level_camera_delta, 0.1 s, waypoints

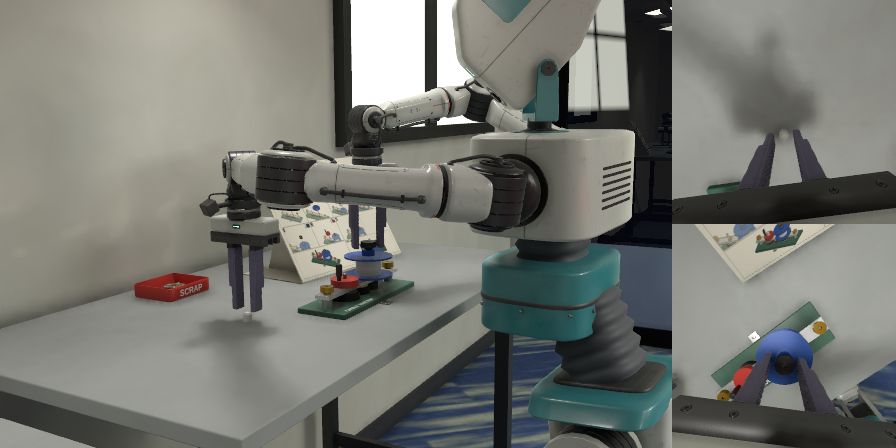R 62 279 1548, 0 100 0, 97 0 24, 43. L -176 360 1364, 0 100 1, -86 0 52, 32. Base. Camera 394, 0 15 99, 100 2 0

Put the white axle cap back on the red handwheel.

R501500500500427500500 L500499500500500500500
